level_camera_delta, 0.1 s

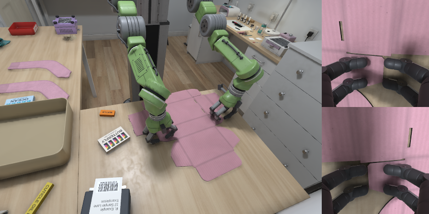R 46 566 382, 15 99 7, 90 -17 40, 23, tips 18 -19 130, 18 20 131, -18 20 131, -18 -20 130. L 328 566 509, -15 99 -7, 90 17 41, 24, tips 18 20 130, 18 -20 130, -18 -20 130, -18 19 130. Base. Camera 566, 6 71 70, 100 -8 0

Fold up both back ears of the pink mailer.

R505502503500500500501t500500500i500500501m500500500r500499500 L495501498500500500501t500500500i500500500m500500500r500500501 B500500500
